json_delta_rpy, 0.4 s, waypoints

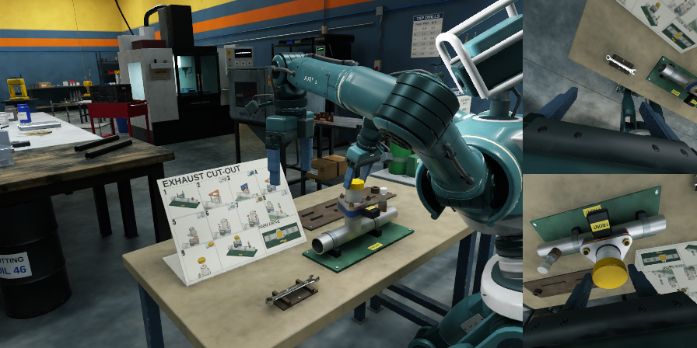R 378 -22 201, 31 -9 -95, 25 97 -1, 63. L 352 370 335, 0 0 -100, 0 -100 0, 110. Base. Camera -59 1002 554, 59 -76 -28, -80 -60 -4

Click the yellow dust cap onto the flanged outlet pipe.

{"right": {"position": {"x": -2.8, "y": 0.5, "z": 9.0}, "rotation": {"roll": 0.1, "pitch": 0.0, "yaw": 0.0}, "grip": 0.61}, "base": {"forward": 0.1, "left": 0.0, "turn_left": 0.0}}
